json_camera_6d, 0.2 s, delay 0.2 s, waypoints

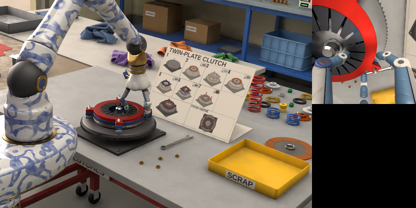R -60 22 1864, 4 93 38, 100 -6 5, 70, tips 0 -45 147, 36 21 147, -37 21 147. Base. Camera 822, 6 -93 -37
{"arm": {"position": [-0.060, 0.022, 1.864], "rotation": [-0.067, -0.372, 0.926, 0.997, -0.060, 0.047], "gripper": 0.070, "thumb": [0.000, -0.045, 0.147], "index": [0.036, 0.021, 0.147], "middle": [-0.037, 0.021, 0.147]}, "base": [0.000, 0.000, 0.000]}

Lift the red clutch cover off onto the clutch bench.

{"arm": {"position": [-0.058, 0.021, 1.864], "rotation": [-0.075, -0.373, 0.925, 0.997, -0.062, 0.055], "gripper": 0.060, "thumb": [0.000, -0.046, 0.147], "index": [0.030, 0.017, 0.147], "middle": [-0.030, 0.018, 0.147]}, "base": [0.000, 0.000, 0.000]}
